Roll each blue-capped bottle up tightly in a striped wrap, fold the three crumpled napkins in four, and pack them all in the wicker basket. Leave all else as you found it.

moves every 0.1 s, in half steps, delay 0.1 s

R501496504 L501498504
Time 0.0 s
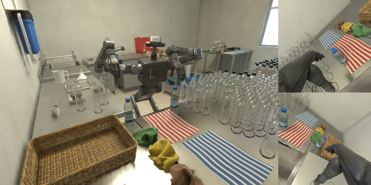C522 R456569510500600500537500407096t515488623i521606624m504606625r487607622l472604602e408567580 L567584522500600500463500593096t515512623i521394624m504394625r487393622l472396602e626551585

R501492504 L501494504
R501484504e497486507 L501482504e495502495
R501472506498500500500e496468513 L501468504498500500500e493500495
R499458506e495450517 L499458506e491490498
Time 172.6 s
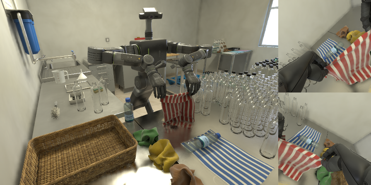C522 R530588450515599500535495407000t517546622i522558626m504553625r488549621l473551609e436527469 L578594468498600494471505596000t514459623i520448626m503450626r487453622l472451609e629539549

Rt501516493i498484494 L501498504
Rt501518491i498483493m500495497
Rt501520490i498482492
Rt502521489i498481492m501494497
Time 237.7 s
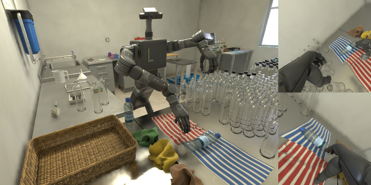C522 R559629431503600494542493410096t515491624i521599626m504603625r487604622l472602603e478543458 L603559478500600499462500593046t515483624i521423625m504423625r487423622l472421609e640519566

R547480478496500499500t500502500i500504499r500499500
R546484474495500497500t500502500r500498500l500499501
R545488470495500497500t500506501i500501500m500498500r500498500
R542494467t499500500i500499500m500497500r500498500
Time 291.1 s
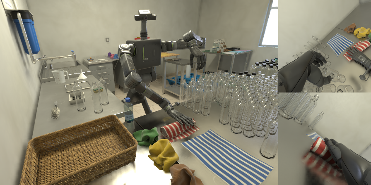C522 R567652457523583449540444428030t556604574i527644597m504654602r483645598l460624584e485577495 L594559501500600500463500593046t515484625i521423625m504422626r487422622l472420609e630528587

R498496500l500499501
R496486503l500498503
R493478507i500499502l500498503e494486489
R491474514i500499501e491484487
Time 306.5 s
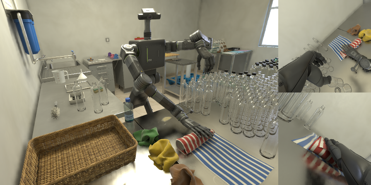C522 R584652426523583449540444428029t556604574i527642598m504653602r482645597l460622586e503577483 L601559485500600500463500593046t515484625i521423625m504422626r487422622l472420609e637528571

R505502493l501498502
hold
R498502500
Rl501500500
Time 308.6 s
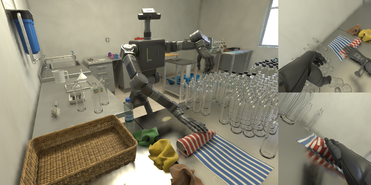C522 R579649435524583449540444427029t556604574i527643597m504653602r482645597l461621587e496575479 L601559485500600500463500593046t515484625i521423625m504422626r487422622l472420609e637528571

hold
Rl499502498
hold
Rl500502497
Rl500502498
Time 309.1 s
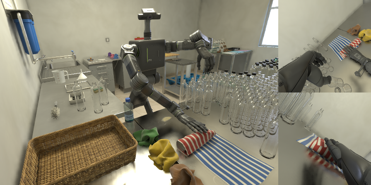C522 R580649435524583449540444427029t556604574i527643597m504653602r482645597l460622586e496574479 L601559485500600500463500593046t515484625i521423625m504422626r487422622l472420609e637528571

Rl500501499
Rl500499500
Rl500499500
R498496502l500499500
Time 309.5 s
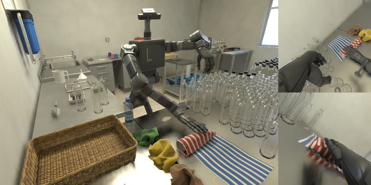C522 R580649435524583449540444427029t556604574i527643597m504653602r482645597l460623585e496574479 L601559485500600500463500593046t515484625i521423625m504422626r487422622l472420609e637528571

R499486504
R497472505502500500500
R495456505506500501500
R495446503509500502500
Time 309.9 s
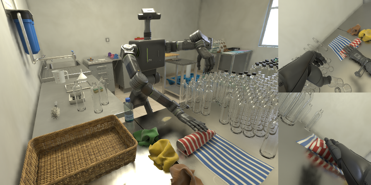C522 R579647436524583450540444427029t556604574i527643597m504653602r482645597l460622585e495573478 L601559485500600500463500593046t515484625i521423625m504422626r487422622l472420609e637528571

R494440499511500504500e480454473
R493440497515500503500e480448473
R492442489520500506500
R492446479522500510500
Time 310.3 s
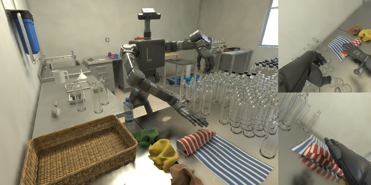C522 R578637436522587456541451423029t556604574i527643597m504653602r482645597l460622585e490564472 L601559485500600500463500593046t515484625i521423625m504422626r487422622l472420609e637527571

R491450465523500512500
R494458458523500512500
R494466452525500513500
R496472448525498513500
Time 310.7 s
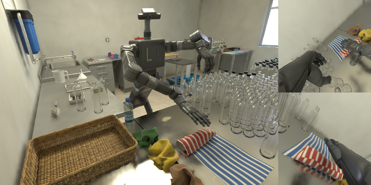C522 R577628430516594470544467416029t556604574i527643597m504653602r482645597l460622585e487554469 L601559485500600500463500593046t515484625i521423625m504422626r487422622l472420609e637527571

R496476450521498512500e522460496
R498482458516500509500
R499488474511500506500
hold
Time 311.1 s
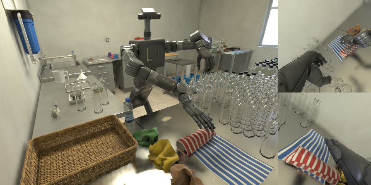C522 R576624421508599485546483413029t556604574i527643597m504653602r482645597l460622585e490547468 L601559485500600500463500593046t515484625i521423625m504422626r487422622l472420609e637527571

hold
hold
hold
hold
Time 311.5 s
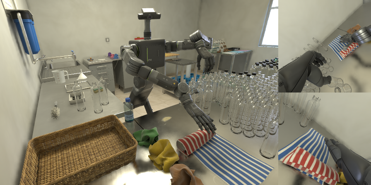C522 R576623420507599488547486413029t556604574i527643597m504653602r482645597l460622585e491546468 L601559485500600500463500593046t515484625i521423625m504422626r487422622l472420609e637527571

Rt513489507i499494507m500497504r500499501
Rt523462524i497482516m500484513r501492508l501498503
Rt509432541i495474521m500471519r503480517l505492509
Rt470413543i496476517m500464517r504474518l509486514
R498496502t441421526m499476510r504472515l509488512
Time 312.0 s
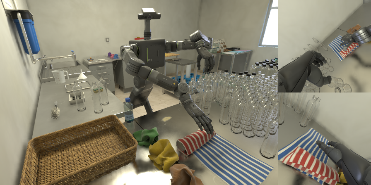C522 R576623420506599488547486413048t577568598i524626613m504636615r484636607l462619589e491546468 L601559485500600500463500593046t515484625i521423625m504422626r487422622l472420609e637527571

Rt453455509i499488506m500483504r502483507l506491508
Rt477476497r501490503l503495504
Rt490490497m500495500l501497502
Rl501499501
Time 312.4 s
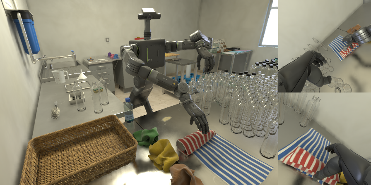C522 R575623420506599488547486413096t521493625i521608623m504608625r487608621l471606601e491546468 L601559485500600500463500593046t515484625i521423625m504422626r487422622l472420609e637527571

hold
Rt498500500
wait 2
R498500500
R495510497502498502500
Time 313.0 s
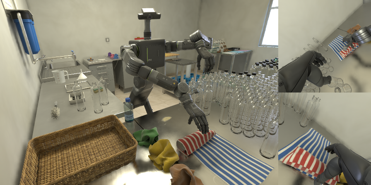C522 R575623420506599488547486413096t515488623i521606624m504606625r488607621l472605602e491546468 L601559485500600500463500593046t515484625i521423625m504422626r487422622l472420609e637527571

R492522491507496503500
R491534486509494504500
R491540486507494505500
R493546493505496503500
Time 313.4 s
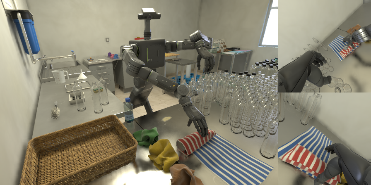C522 R574627418505600492549490413096t515488623i521606624m504606625r488607621l472605602e492548468 L601559485500600500463500593046t515484625i521423625m504422626r487422622l472420609e637527571

R496548499502498502500
R498550502
R500548502
R498542500e521526514
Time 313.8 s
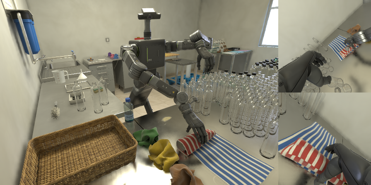C522 R573638417503600494551494414096t515488623i521606624m504606625r488607621l472605602e495554470 L601559485500600500463500593046t515484625i521423625m504422626r487422622l472420609e637527571

R498534502
R498518500
hold
hold
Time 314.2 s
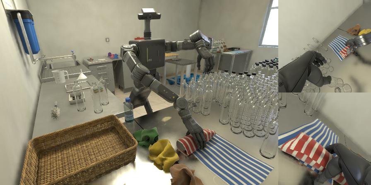C522 R573645417503600494551493414096t515488623i521606624m504606625r488607621l472605602e499559473 L601559485500600500463500593046t515484625i521423625m504422626r487422622l472420609e637527571

hold
Rt500505501i500490501m500494500r500493501l500496502
Rt500511501i500484501m500488500r500487501l501492504
Rt500511501i500486501m500488500r500487500l500492504
Rt500512500i500488500m500488500r500489500
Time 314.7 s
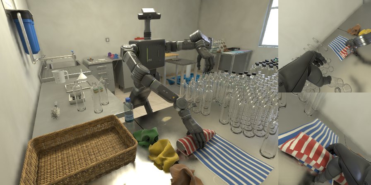C522 R573645416503600494551493414084t515496624i521593625m504597625r488597622l472599605e499559473 L601559485500600500463500593046t515484625i521423625m504422626r487422622l472420609e637527571

Rt500512500i500487500m500488500r500489500l500494503
Rt500512500i500489500m500488500r500488500l501491503
Rt500512500i500488500m500488500r500488500l501486502
Rt500511500i500493500m500488500r500488500l500486501
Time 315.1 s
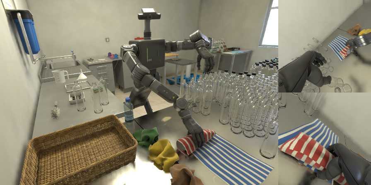C522 R573645416503600494551493414055t515511624i521579625m504582625r488582622l473589609e499559473 L601559485500600500463500593046t515484625i521423625m504422626r487422622l472420609e637527571

Rt500510500m500490500r500495500l500489500
Rt500506499m500500499r500495500l500493500
Rt501520497i499489498m500497498r500495499
Rt501532493i499483496m500494497l500496500
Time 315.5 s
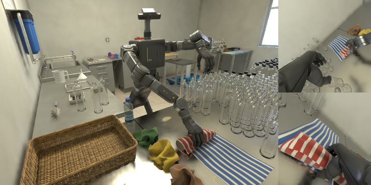C522 R573645416503600494551493414051t516510624i521577626m504576625r487576622l472577609e499559473 L601559485500600500463500593046t515484625i521423625m504422626r487422622l472420609e637527571

Rt501534493i499481496m500492499r500495499l500496500
Rt501533493m500492499l501499500
Rt501533493i500481496
Ri500480496
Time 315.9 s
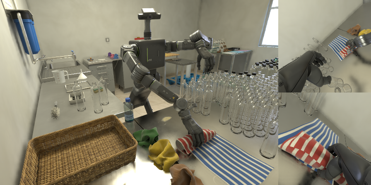C522 R573646416503600494551493414047t517514624i520576625m504574625r487575622l472577609e499559473 L601559485500600500463500593046t515484625i521423625m504422626r487422622l472420609e637527571

Rt501533492m501492498l500499500
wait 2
R498490502
R498488502
hold
